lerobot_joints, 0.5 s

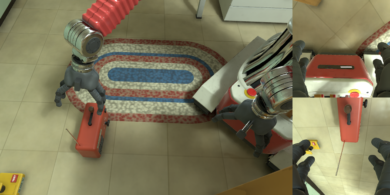R joints 56 35 -39 52 50 -51 -128, 683 -422 279, 33 3 -94, -63 76 -20, 111, tips 18 -64 146, 18 63 147, -18 63 147, -18 -63 147. L joints 23 -6 -39 92 -6 -96 128, 393 -17 286, -1 0 -100, 0 -100 0, 126, tips 18 74 147, 18 -74 147, -18 -74 147, -18 74 147. Torso joints 108. Camera 767 -47 865, -37 -36 -85, -73 69 2
{"right_j1.pos": 55.9, "right_j2.pos": 34.5, "right_j3.pos": -38.7, "right_j4.pos": 51.9, "right_j5.pos": 49.9, "right_j6.pos": -50.9, "right_j7.pos": -128.3, "right_grip.pos": 88, "right_thumb_x.pos": 18.4, "right_thumb_y.pos": -63.8, "right_thumb_z.pos": 146.4, "right_index_x.pos": 18.4, "right_index_y.pos": 63.2, "right_index_z.pos": 147.0, "right_middle_x.pos": -18.4, "right_middle_y.pos": 63.2, "right_middle_z.pos": 147.0, "right_ring_x.pos": -18.4, "right_ring_y.pos": -63.2, "right_ring_z.pos": 147.0, "left_j1.pos": 22.5, "left_j2.pos": -6.4, "left_j3.pos": -38.5, "left_j4.pos": 92.2, "left_j5.pos": -5.7, "left_j6.pos": -96.2, "left_j7.pos": 128.1, "left_grip.pos": 100, "left_thumb_x.pos": 18.4, "left_thumb_y.pos": 74.0, "left_thumb_z.pos": 146.6, "left_index_x.pos": 18.4, "left_index_y.pos": -74.1, "left_index_z.pos": 146.5, "left_middle_x.pos": -18.4, "left_middle_y.pos": -74.1, "left_middle_z.pos": 146.5, "left_ring_x.pos": -18.4, "left_ring_y.pos": 74.1, "left_ring_z.pos": 146.5, "t1.pos": 107.7}

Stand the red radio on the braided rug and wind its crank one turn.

{"right_j1.pos": 56.6, "right_j2.pos": 37.4, "right_j3.pos": -37.5, "right_j4.pos": 59.2, "right_j5.pos": 48.6, "right_j6.pos": -52.2, "right_j7.pos": -124.8, "right_grip.pos": 88, "right_thumb_x.pos": 18.4, "right_thumb_y.pos": -63.6, "right_thumb_z.pos": 147.0, "right_index_x.pos": 18.4, "right_index_y.pos": 63.6, "right_index_z.pos": 147.0, "right_middle_x.pos": -18.4, "right_middle_y.pos": 63.6, "right_middle_z.pos": 147.0, "right_ring_x.pos": -18.4, "right_ring_y.pos": -63.6, "right_ring_z.pos": 147.0, "left_j1.pos": 24.3, "left_j2.pos": -6.2, "left_j3.pos": -39.2, "left_j4.pos": 95.4, "left_j5.pos": -7.4, "left_j6.pos": -97.0, "left_j7.pos": 128.2, "left_grip.pos": 100, "left_thumb_x.pos": 18.4, "left_thumb_y.pos": 74.0, "left_thumb_z.pos": 146.6, "left_index_x.pos": 18.4, "left_index_y.pos": -74.1, "left_index_z.pos": 146.5, "left_middle_x.pos": -18.4, "left_middle_y.pos": -74.1, "left_middle_z.pos": 146.5, "left_ring_x.pos": -18.4, "left_ring_y.pos": 74.1, "left_ring_z.pos": 146.5, "t1.pos": 59.2}
